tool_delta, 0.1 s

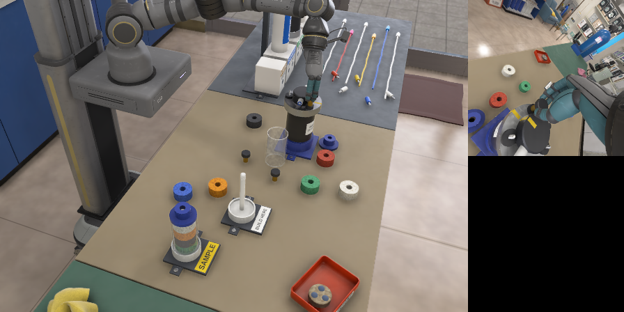R 212 628 961, 0 100 0, -20 0 -98, 17, tips 13 25 104, 17 55 106, 3 54 105. Base. Camera 830, 1 66 75, 100 -1 0

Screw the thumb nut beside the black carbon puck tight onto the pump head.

R498500501499500515485t501513495i499489497m500495498 B500500500
